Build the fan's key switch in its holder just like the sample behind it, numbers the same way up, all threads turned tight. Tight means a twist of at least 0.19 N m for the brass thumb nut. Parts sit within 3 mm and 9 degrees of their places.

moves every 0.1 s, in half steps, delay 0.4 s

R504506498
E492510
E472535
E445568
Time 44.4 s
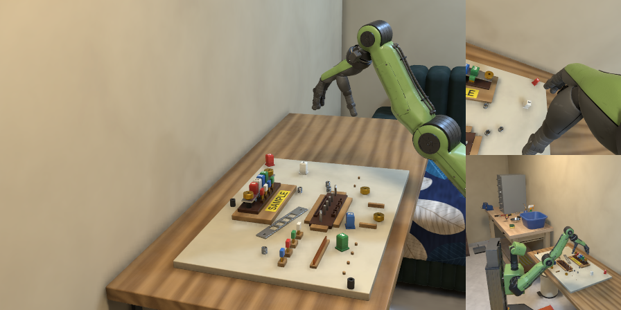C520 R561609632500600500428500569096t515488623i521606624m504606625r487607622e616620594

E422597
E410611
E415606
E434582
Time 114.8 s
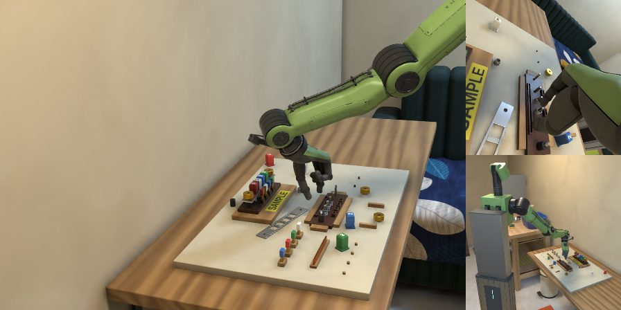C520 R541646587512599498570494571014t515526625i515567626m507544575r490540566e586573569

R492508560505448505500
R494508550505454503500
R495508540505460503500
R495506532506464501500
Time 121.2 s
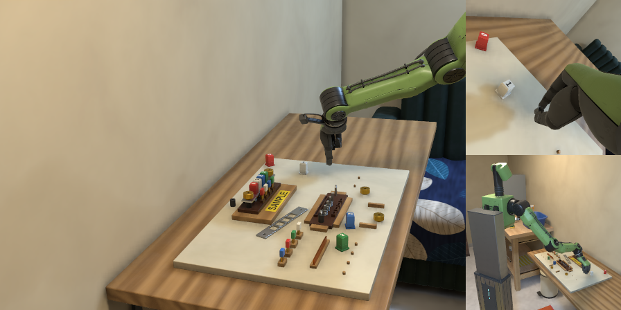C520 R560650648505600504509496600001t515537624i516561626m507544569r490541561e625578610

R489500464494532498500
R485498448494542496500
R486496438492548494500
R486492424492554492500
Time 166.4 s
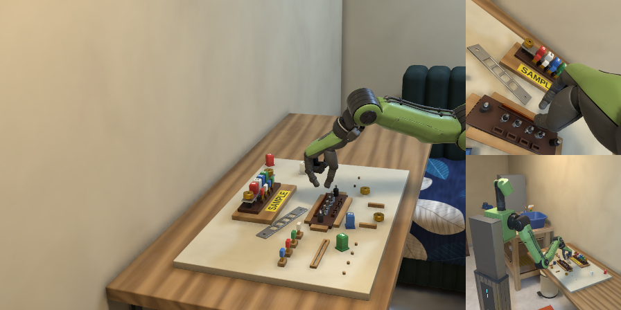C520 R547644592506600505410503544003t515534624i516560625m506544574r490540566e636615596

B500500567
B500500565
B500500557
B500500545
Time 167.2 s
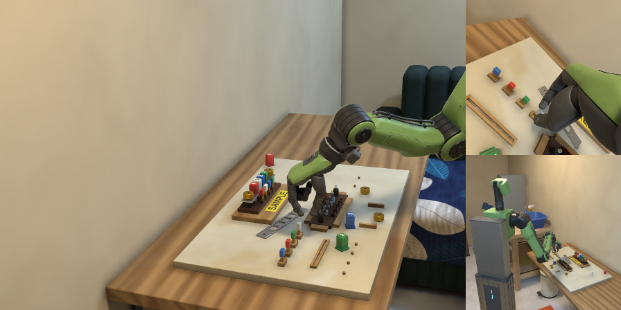C520 R533644550504600506401503515003t515534624i516560625m506544574r490540566e617616580

hold
hold
hold
R497502518499510504500t500495500i499505500
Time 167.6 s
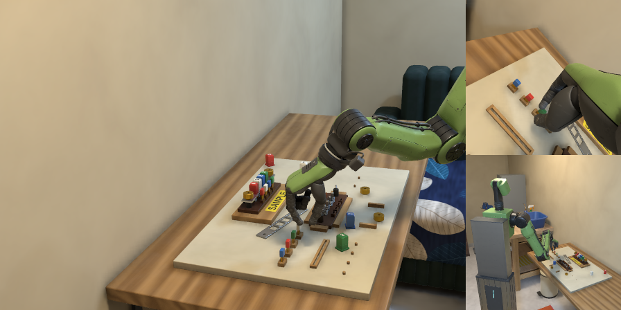C520 R532644542504600507401503510003t515534624i516560625m506544574r490540566e614615577

R495502540496520505500
R495504550496526507500
R495504550496526507500
R496502546498524508500
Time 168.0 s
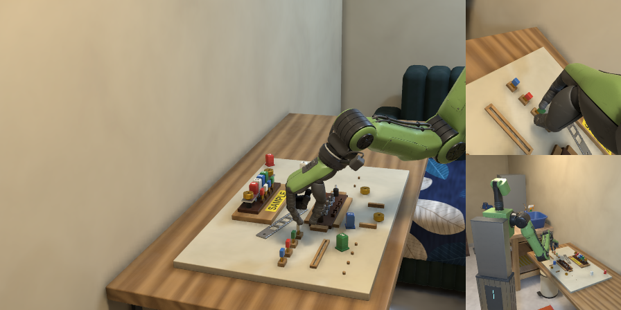C520 R532644543504600506401503510003t515534624i516560625m506544574r490540566e614615577

R495500540498520508500
R498500524498512506500
R500504508
hold
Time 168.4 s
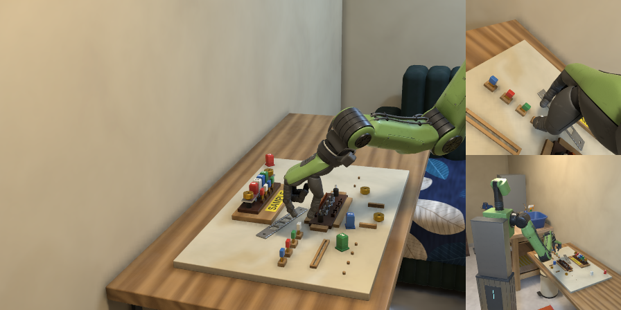C520 R531644552500600503404499527010t515529624i515564625m506544574r490540566e615613586

hold
hold
hold
hold
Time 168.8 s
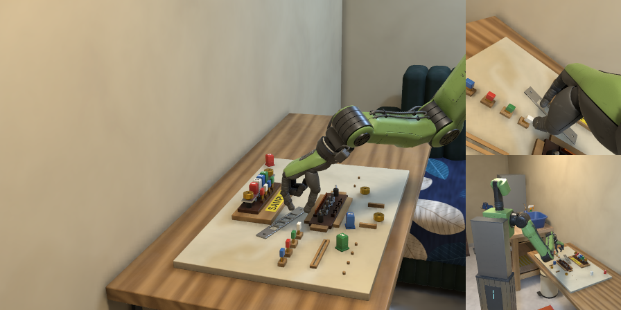C520 R530644558496600502407496536010t515529624i515564625m506544574r490540566e615610591

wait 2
R499530496497502495500
R499554496496504493500
R499556498
R499542498499500498500
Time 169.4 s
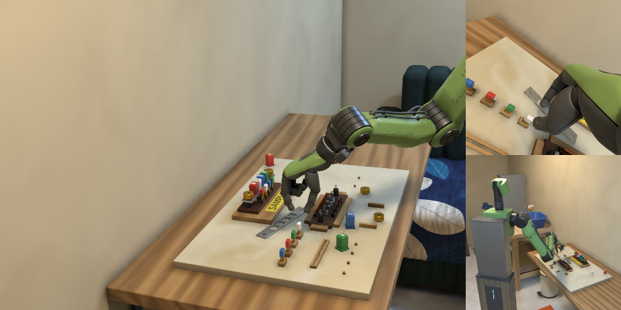C520 R530644558496600502407496536010t515529624i515564625m506544574r490540566e615610591

R501524498
hold
R501504496499500502500
hold
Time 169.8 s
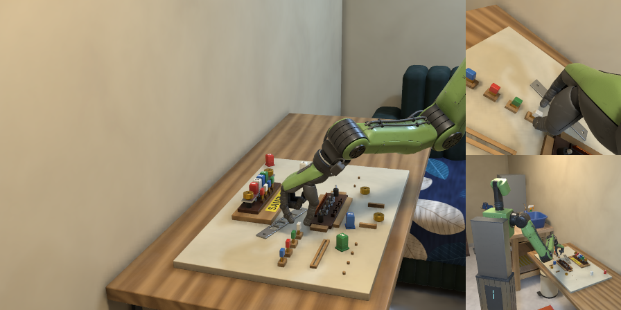C520 R530653558500600500407500538010t515529624i515564625m506544574r490540566e616612589

hold
Rt500504500i500496500
Rt500505500
Rt500505500i500495500
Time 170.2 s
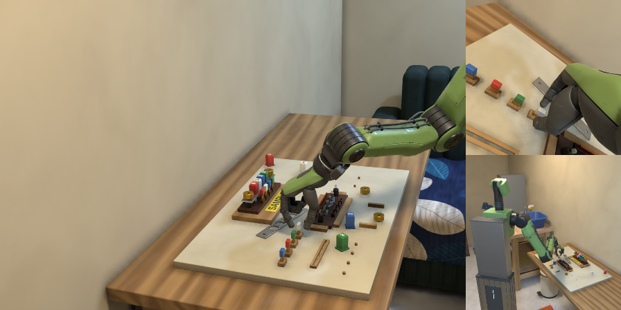C520 R530654558500600499407501537010t515529624i515564625m506544574r490540566e617612588

Rt500504500i501495500
Rt500504500i501495500
Rt500504500i501495500
Rt500504500i500495500
Rt500502499i500497499
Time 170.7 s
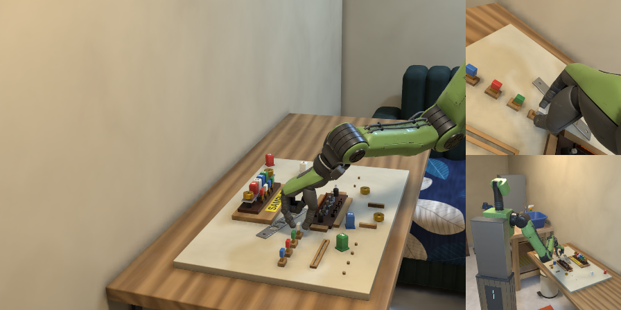C520 R530654558500600499407500537004t515533624i515561625m506544574r490540566e617612588

Rt500504498i500496498m500500497r500500498
Rt501506498i501495498r500500497
R501502498t501507499i501494499m500500497
R501490496502500501500m500500497r500500497
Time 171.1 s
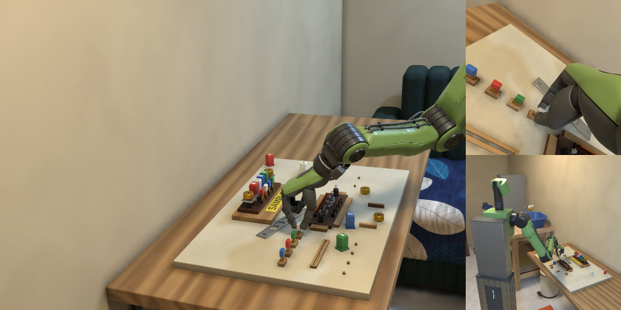C520 R530654558500600499407500537000t515536625i516556626m506544574r490540566e617612588

R501474496504500501500
R501456496503500505500
R503446497504500507500
R503464497
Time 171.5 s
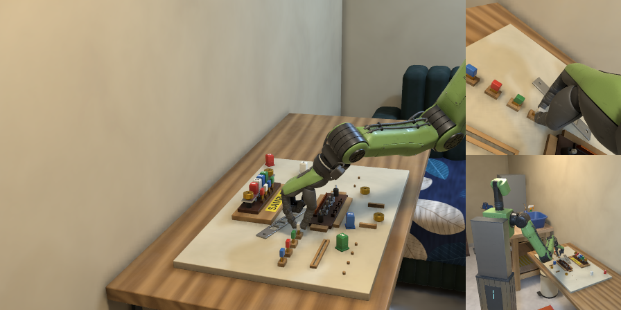C520 R530654558500600499407500537000t515537624i516556626m506544571r490540563e617612588

hold
hold
hold
hold
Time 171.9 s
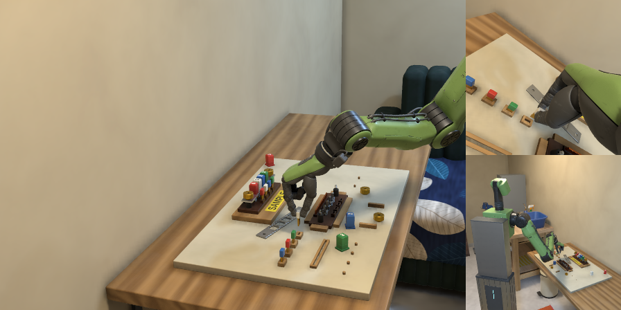C520 R530645558497600502407497537000t515537625i516556626m506544569r490540561e615611591

Rm500500499r500501499
hold
R500504494
hold
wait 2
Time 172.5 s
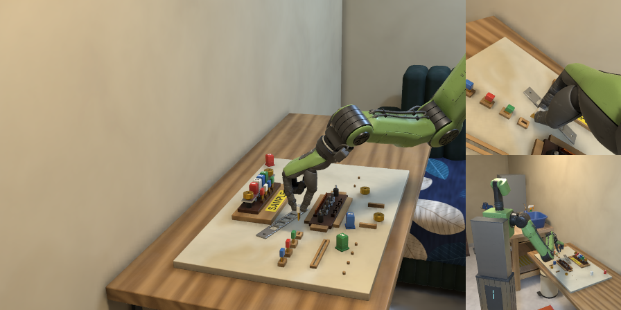C520 R530643558497600502407496537000t515537625i516556626m506544569r490540561e615610591

B500500496
B500500482
R501504498 B500500464
R502504500 B500500448
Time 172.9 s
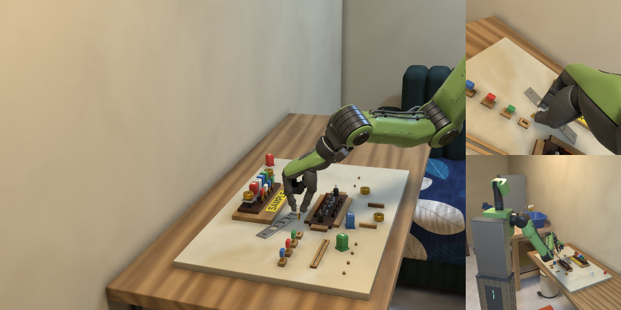C520 R530643558497600502407496537000t515537625i516556626m506544568r490541560e615610591

B500500439
R502504498 B500500437
B500500443
B500500454
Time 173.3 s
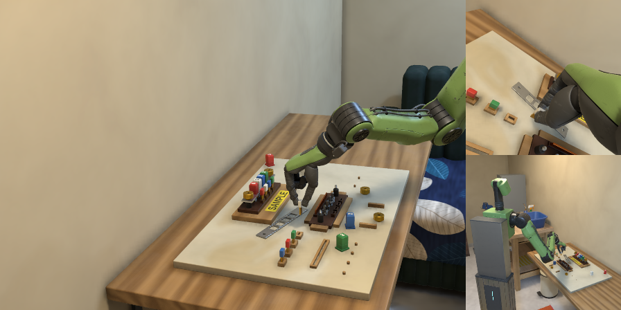C520 R532643568497600503410496544000t515537625i516556626m506544568r490541560e618610594

B500500472
R498504494 B500500489
R496504494
hold
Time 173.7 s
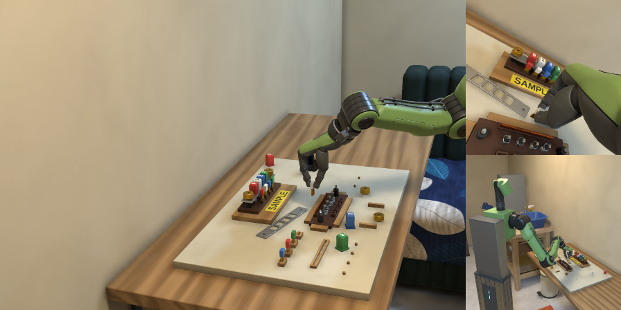C520 R543643594497600503419496559000t515537625i516556626m506544568r490541560e632610603

hold
hold
R520502472500486502500
R537502445502472504500
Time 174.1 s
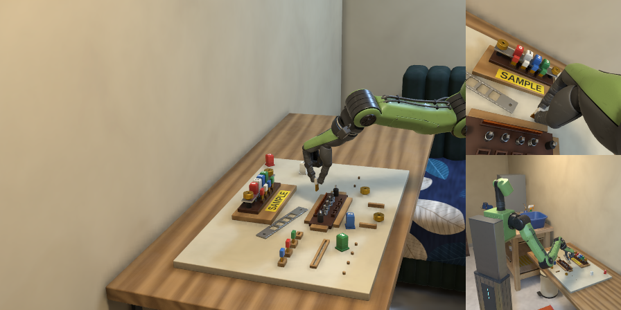C520 R545643598497600503421496562000t515537625i516556626m506544568r490541560e636610605

R547506435500466504500
R543514439498470504500
R527528458496482500500
R512536480
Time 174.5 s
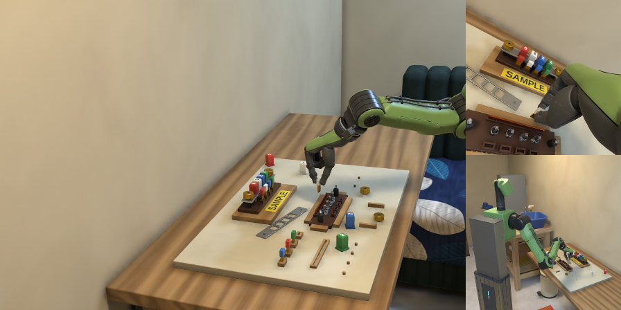C520 R548643594496600503417495556000t515537625i516556626m506544568r490541560e637611605

R502528492498498498500
hold
hold
hold
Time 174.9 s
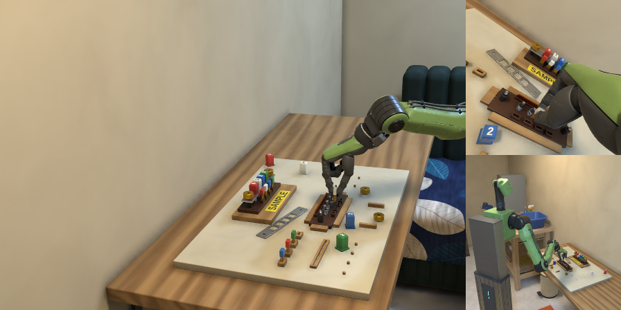C520 R555646585494600501409494541000t515537625i516556626m506544568r490541560e648613604

hold
R500504496
hold
R502502498
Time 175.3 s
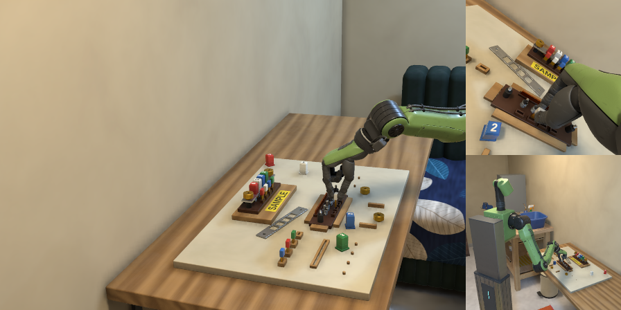C520 R555648585495600500408495540000t515537625i516556626m506544568r490541560e649614603

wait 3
R500506496
R500508498
R500508498
R500508498
R500508496
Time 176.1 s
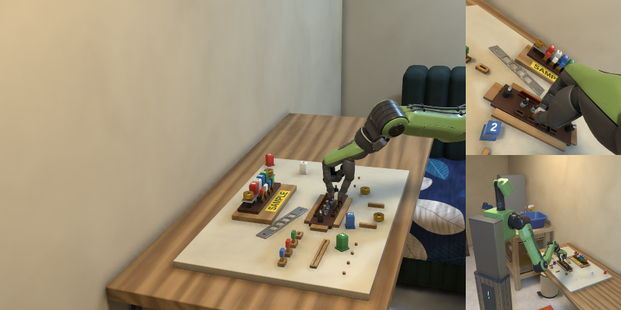C520 R555648585495600500409495540000t515537625i516556626m506544568r490541560e649613603

R502510496t500505498i501493497
R500510496
R500510498500500500500
R500510498
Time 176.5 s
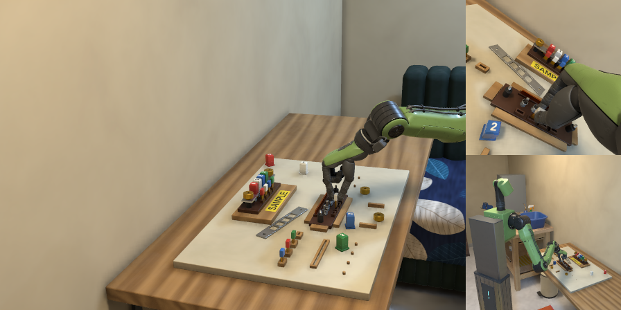C520 R555649585495600500408495540000t515537625i516556626m506544568r490541560e649614603

R500512496
R500508496
hold
hold
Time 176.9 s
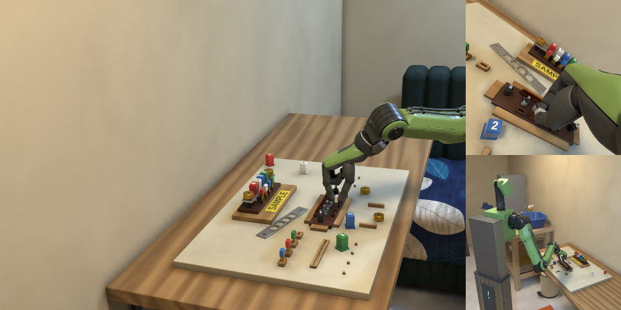C520 R555650585495600500408496540000t515536625i516555626m506544568r490541560e649614602

hold
Rt500503499i500497499
Rt500501500i500499500
Rt500498500i500502500
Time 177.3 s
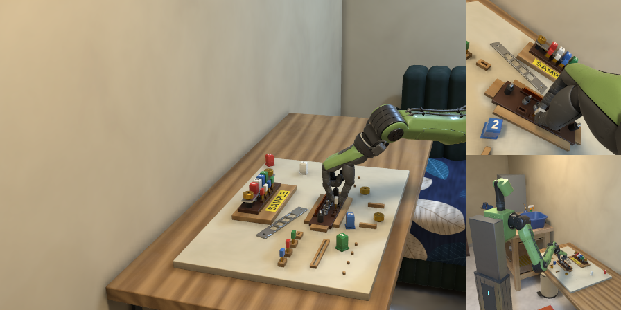C520 R555651585495600500408496540000t515536625i516555625m506544568r490541560e649614602

Rt500497500i500503500
Rt500496500i499504500
Rt500496500i499505500m500500502r500500501
Rt500498500r500499503
Rm500500502r500499504
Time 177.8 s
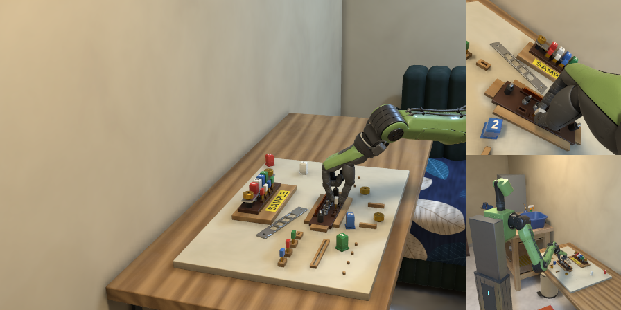C520 R555651585495600500408496540001t514535625i516557626m506544568r490541560e649614602

Rt501500500m500500502r500499504
Rm500500502r500500503
R500498496m500500502
R500490496m500500502
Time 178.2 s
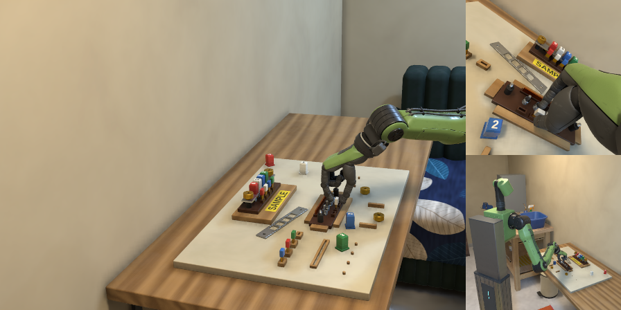C520 R555651585495600500408496540007t514531625i515561626m506544570r490541562e649614602

R502478496502500502500
R502464496502498506500
R502466496502498506500m500499501
R502484496502500502500
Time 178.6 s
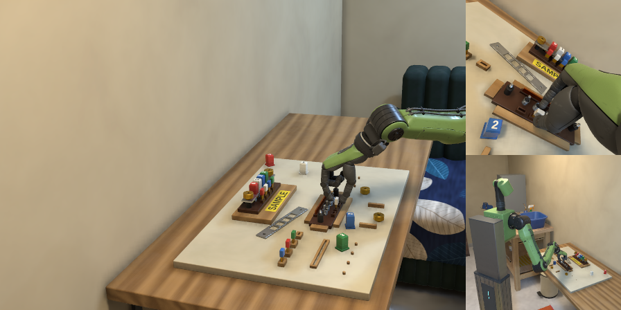C520 R555650585495600500408496540007t515531625i515562626m507544573r490540566e649614602

hold
hold
hold
B500500508
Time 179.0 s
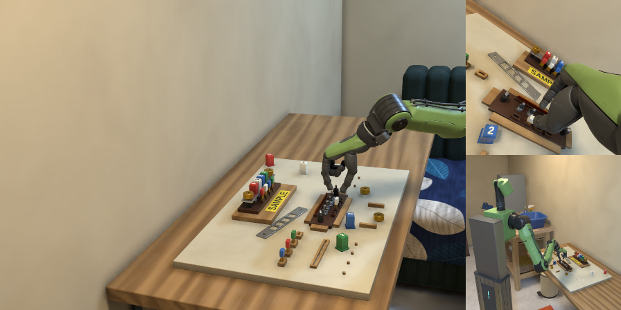C520 R555643585492600501408492539007t515531625i515562626m507544574r490540566e649612605

B500500521
B500500538
R498504494 B500500551
B500500562
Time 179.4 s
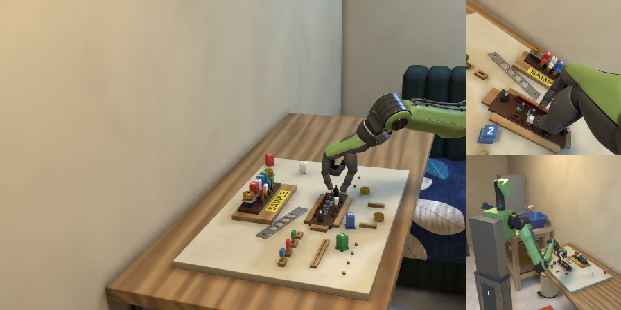C520 R555643585492600502408492539007t515531625i515562626m507543574r490540566e649612605

B500500568
R501504496 B500500572
B500500571
B500500568
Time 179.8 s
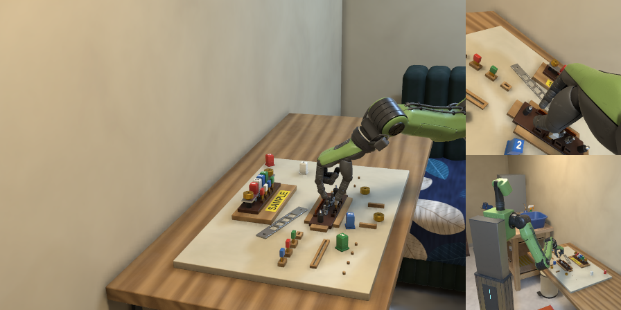C520 R549643569492600500404492528007t515531625i515562626m507543574r490540566e641612602

B500500560
B500500551
B500500537
B500500523
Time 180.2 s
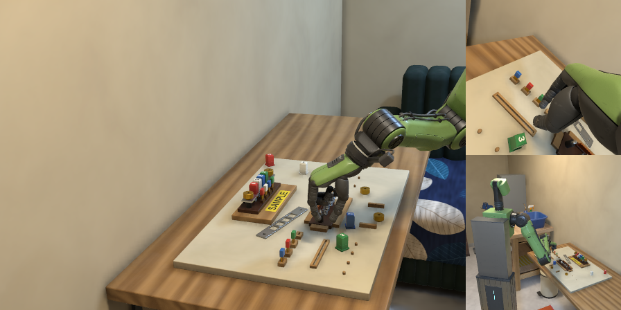C520 R542643541492600499401492507007t515531625i515562626m507543574r490540566e625613592

R503504499
R502504501
hold
hold
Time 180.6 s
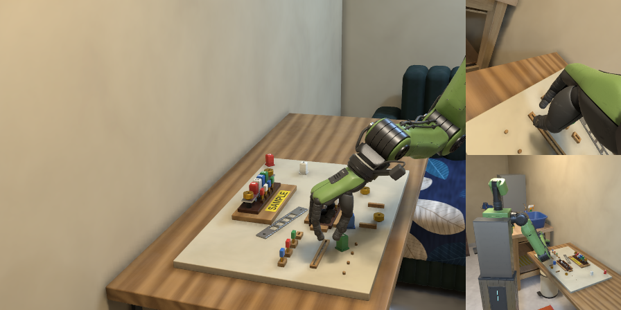C520 R541643522493600498401492493007t515531625i515562626m507543574r490540566e616613583

hold
R482506513501512498500i500501500
R462506532504524497500t500498500i500503500
R452506538504530497500
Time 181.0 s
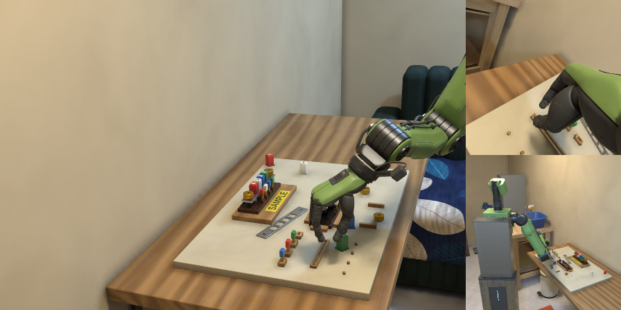C520 R541643522492600498401492492007t515531625i515562626m507543574r490540566e615612583

R452506538502532496500
R453504539501532498500
R456504538501532498500
R459504538501532498500
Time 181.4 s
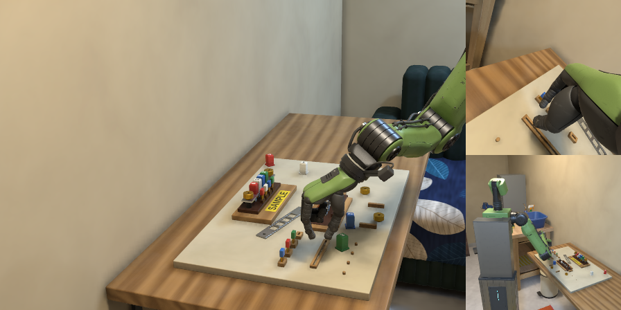C520 R536644526494600500400494504008t515530625i515563626m507543574r490540566e611611583

R462504535501528498500
R476502521502516501500
hold
hold
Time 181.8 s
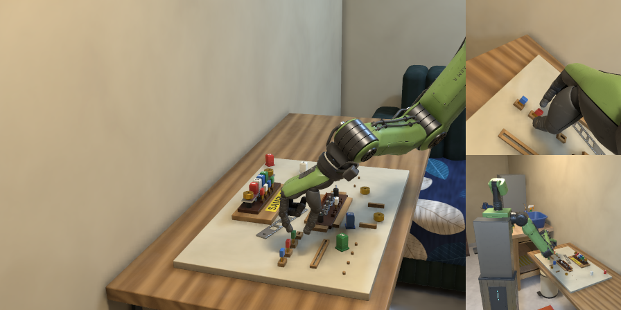C520 R526644535496600502404496527010t515529625i515565626m507543574r490540566e604609582

R504502497500500500500
hold
R499508497
R502530496499502497500
